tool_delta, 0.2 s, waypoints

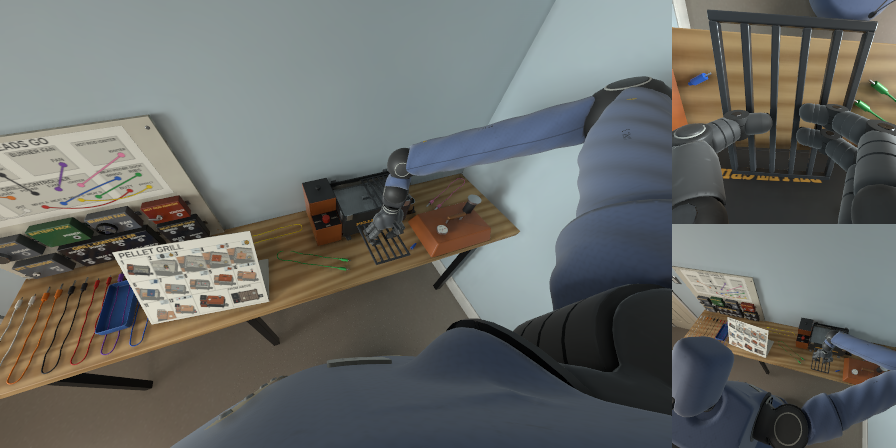R 188 768 524, 0 100 0, -95 0 -31, 28, tips 0 -25 159, 15 26 160, -15 26 160. Base. Head -14 52. Camera 846, 0 79 62, 100 0 0

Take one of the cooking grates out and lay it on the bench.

R499500549500499500485t500520487i500484492m500484492 B500500500
